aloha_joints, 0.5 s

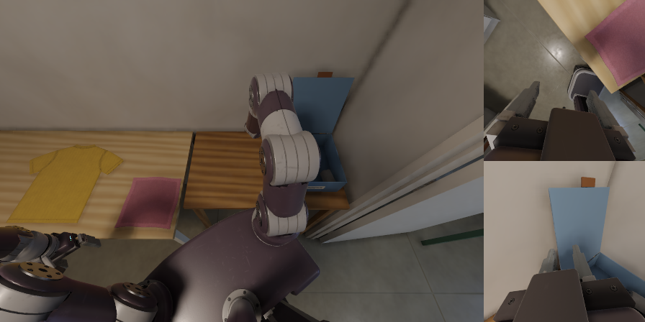R joints 25 20 53 87 55 -64 -31, 425 -542 295, 26 -93 -25, -92 -32 25, 33. L joints 34 32 14 115 1 19 -31, 348 378 182, 0 -1 -100, 7 -100 1, 94. Torso joints 788. Base. Head -33 58. Camera 0 -37 869, 44 -29 -85, -54 -84 0
[0.588, 0.557, 0.251, 2.000, 0.026, 0.338, -0.543, 1.00, 0.442, 0.343, 0.931, 1.525, 0.961, -1.109, -0.545, 0.35, 0.788, 0.000, 0.000, 0.000, -0.575, 1.012]

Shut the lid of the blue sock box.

[0.590, 0.555, 0.251, 2.003, 0.027, 0.337, -0.546, 1.00, 0.396, 0.591, 0.759, 1.270, 1.325, -1.156, -0.725, 0.35, 0.788, 0.000, 0.000, 0.000, -0.575, 1.012]
